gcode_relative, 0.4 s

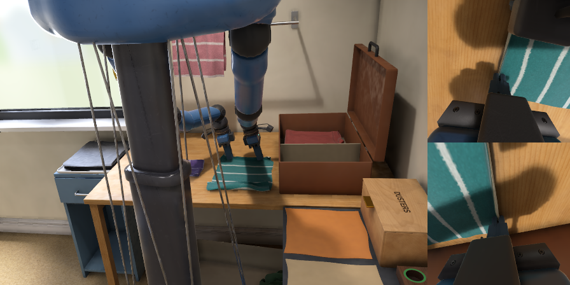R 605 -87 787, 9 -24 -97, 98 21 4, 2. L 583 54 787, 8 -18 -98, -98 -21 -4, 3. Base. Camera -895 -507 1516, 85 37 -38, 37 -93 -8

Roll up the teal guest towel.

T1 G91 G1 X13.5 Y4.2 Z14.3 A0.7 B-4.5 C0.0 S3.7
T2 G91 G1 X11.4 Y3.3 Z14.5 A1.0 B-4.5 C0.0 S3.8
